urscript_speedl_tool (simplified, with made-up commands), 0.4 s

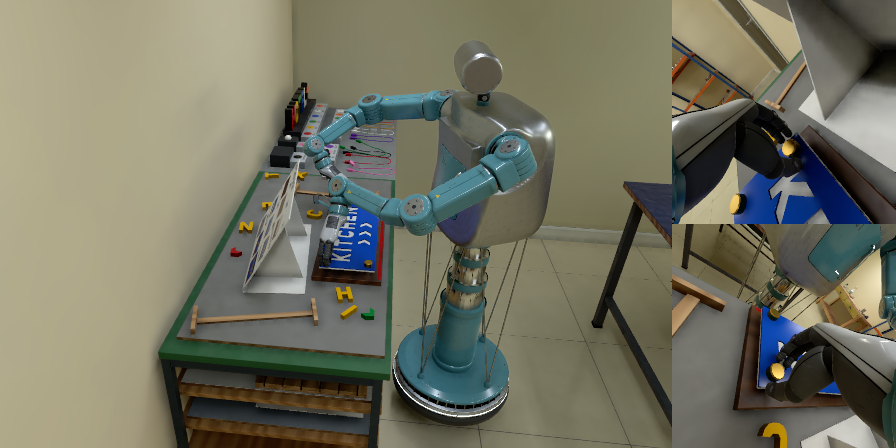R 33 922 1760, 3 100 -3, 82 -4 -57, 36, tips 15 21 124, 24 72 125, 7 72 125. L -6 923 1374, -1 100 -3, 24 4 97, 35, tips 15 -22 124, 24 -72 125, 7 -72 125. Base. Camera 1820, 1 50 86, 100 -2 0

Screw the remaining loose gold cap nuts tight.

right: speedl(in_tool([-0.001, 0.000, -0.002, -0.01, 0.03, -0.99]), a=5)
right: rq_move(160)
right: set_thumb([0.000, 0.000, 0.000])
right: set_index([0.000, 0.000, 0.000])
right: set_middle([0.000, 0.000, 0.000])
left: speedl(in_tool([0.000, 0.000, -0.002, 0.00, 0.00, -0.01]), a=5)
left: rq_move(162)
left: set_thumb([0.000, 0.000, 0.000])
left: set_index([0.000, 0.000, 0.000])
left: set_middle([0.000, 0.000, 0.000])
set_base([0.000, 0.000, 0.000])
